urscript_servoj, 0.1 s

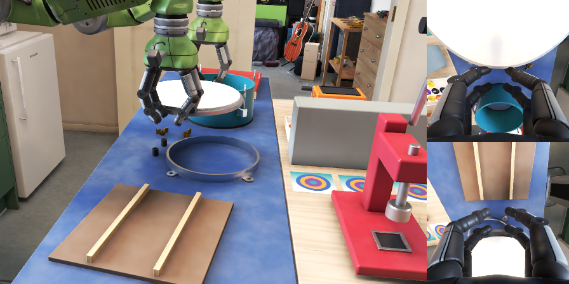R joints -8 -4 78 32 130 135 -34, 542 -136 178, 0 0 -100, -99 15 0, 24, tips 18 -20 146, 18 20 147, -18 20 147, -18 -20 146. L joints -8 26 19 73 104 165 104, 582 126 178, 0 1 -100, -99 15 0, 22, tips 18 19 147, 18 -19 147, -18 -18 146, -18 17 146. Torso joints 835. Base. Camera 680 -893 459, -7 91 -40, 99 9 4
servoj([-0.1371, -0.0721, 1.3599, 0.5660, 2.2605, 2.3508, -0.5877]) # right
rq_move(207) # right
set_thumb([0.018, -0.020, 0.146]) # right
set_index([0.018, 0.020, 0.147]) # right
set_middle([-0.018, 0.020, 0.147]) # right
set_ring([-0.018, -0.020, 0.146]) # right
servoj([-0.1434, 0.4520, 0.3373, 1.2786, 1.8193, 2.8816, 1.8192]) # left
rq_move(210) # left
set_thumb([0.018, 0.019, 0.147]) # left
set_index([0.018, -0.019, 0.147]) # left
set_middle([-0.018, -0.018, 0.146]) # left
set_ring([-0.018, 0.017, 0.146]) # left
set_torso([0.835])
set_base([0.000, 0.000, 0.0000])

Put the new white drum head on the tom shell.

servoj([-0.1384, -0.0723, 1.3617, 0.5669, 2.2641, 2.3537, -0.5884]) # right
set_thumb([0.018, -0.020, 0.147]) # right
set_middle([-0.018, 0.021, 0.147]) # right
set_ring([-0.018, -0.022, 0.147]) # right
servoj([-0.1466, 0.4501, 0.3402, 1.2785, 1.8203, 2.8872, 1.8189]) # left
rq_move(219) # left
set_thumb([0.018, 0.017, 0.146]) # left
set_index([0.018, -0.017, 0.146]) # left
set_ring([-0.018, 0.018, 0.147]) # left
set_base([0.007, 0.058, -0.0001])
